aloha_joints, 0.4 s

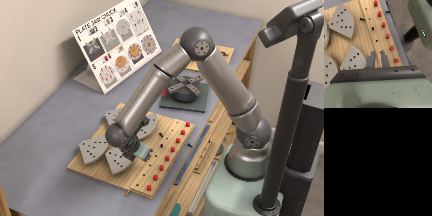R joints -11 28 32 116 -33 74 -14, 369 154 80, -13 -53 -83, -97 24 0, 17. Torso joints 479. Base. Camera -130 1112 1205, 32 -70 -65, -91 -42 0
[-0.195, 0.486, 0.554, 2.023, -0.575, 1.292, -0.237, 0.15, 0.479, 0.000, 0.000, 0.000]

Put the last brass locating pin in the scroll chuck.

[-0.510, 0.781, 0.512, 1.699, -0.684, 1.656, -0.166, 0.15, 0.479, 0.000, 0.000, 0.000]
